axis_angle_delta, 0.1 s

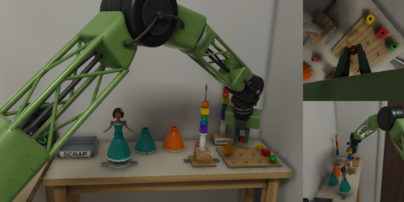R 1080 -53 46, 35 12 -93, 32 -95 0, 20. Base. Camera 173 -495 465, 68 68 -27, 71 -70 1

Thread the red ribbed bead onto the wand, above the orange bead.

position: -2.1 1.2 4.6; rotation: -0.01 -0.01 -1.00 4.5; gripper: 1.6
base: 0.0 0.0 0.0
